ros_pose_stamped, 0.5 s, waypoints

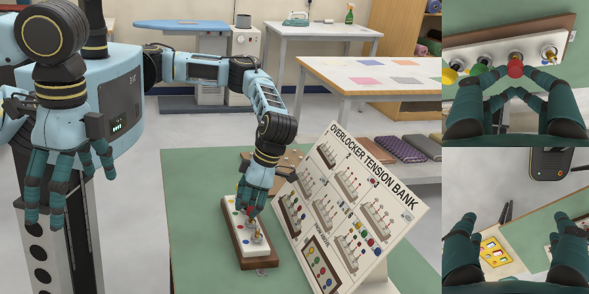R 260 -398 348, 0 0 -100, 0 100 0, 112, tips 19 -66 131, 19 66 131, -19 66 131, -19 -66 131. L 432 5 102, -24 -7 -97, 29 -96 -1, 18, tips 19 17 130, 19 -18 131, -19 -5 127, -19 7 127. Base. Camera 578 -807 660, -23 87 -44, 96 28 5
right_pose: {position: {x: 0.2599, y: -0.3983, z: 0.3479}, orientation: {x: 0.000, y: -1.000, z: -0.001, w: 0.001}}
right_gripper: {position: 0.1117}
right_thumb: {thumb_x: 0.0186, thumb_y: -0.0658, thumb_z: 0.1312}
right_index: {index_x: 0.0186, index_y: 0.0657, index_z: 0.1312}
right_middle: {middle_x: -0.0186, middle_y: 0.0657, middle_z: 0.1312}
right_ring: {ring_x: -0.0186, ring_y: -0.0657, ring_z: 0.1312}
left_pose: {position: {x: 0.4318, y: 0.0054, z: 0.1020}, orientation: {x: 0.981, y: 0.147, z: -0.127, w: 0.016}}
left_gripper: {position: 0.0184}
left_thumb: {thumb_x: 0.0186, thumb_y: 0.0170, thumb_z: 0.1305}
left_index: {index_x: 0.0186, index_y: -0.0176, index_z: 0.1307}
left_middle: {middle_x: -0.0186, middle_y: -0.0052, middle_z: 0.1268}
left_ring: {ring_x: -0.0186, ring_y: 0.0066, ring_z: 0.1270}
base: {forward: 0.0000, left: 0.0000, turn_left: 0.000}

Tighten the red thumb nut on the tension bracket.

right_pose: {position: {x: 0.2599, y: -0.3981, z: 0.3479}, orientation: {x: 0.001, y: -1.000, z: 0.000, w: 0.000}}
left_pose: {position: {x: 0.4395, y: 0.0252, z: 0.1026}, orientation: {x: 0.846, y: -0.517, z: -0.109, w: -0.068}}
left_gripper: {position: 0.0039}
left_thumb: {thumb_x: 0.0185, thumb_y: 0.0034, thumb_z: 0.1256}
left_index: {index_x: 0.0186, index_y: 0.0021, index_z: 0.1226}
left_middle: {middle_x: -0.0186, middle_y: 0.0024, middle_z: 0.1230}
left_ring: {ring_x: -0.0186, ring_y: -0.0007, ring_z: 0.1233}
base: {forward: 0.0003, left: 0.0001, turn_left: 0.000}
